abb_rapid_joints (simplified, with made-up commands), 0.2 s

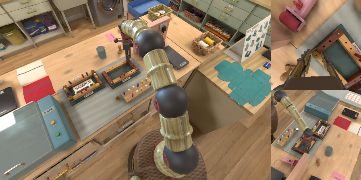R joints -5 47 17 54 0 61 112, 802 67 64, 0 0 -100, -96 29 0, 39. Torso joints 243. Camera 47 177 838, 49 -11 -86, -22 -97 0
MoveAbsJ [-4.8,47.0,17.4,54.0,0.2,61.2,111.7], v10, fine, tool0;
g_MoveTo 39.2;
Set_torso [243.4];

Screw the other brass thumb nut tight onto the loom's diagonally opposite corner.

MoveAbsJ [-4.8,46.6,17.5,54.2,0.1,61.1,110.6], v10, fine, tool0;
